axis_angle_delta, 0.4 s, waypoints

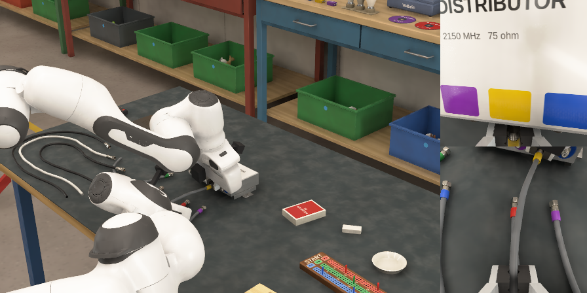R 655 126 36, 69 40 -60, 50 -86 0, 6. L 817 175 40, 17 21 -96, 20 -96 -17, 11. Camera 48 -1336 968, 42 80 -44, 88 -48 -3

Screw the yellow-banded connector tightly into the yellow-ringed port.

right position: 0.1 -0.1 0.0; rotation: 0.30 -0.91 -0.28 0.2; gripper: 0.4
left position: 0.1 -0.2 -0.3; rotation: 0.98 0.19 0.00 16.2; gripper: 2.6
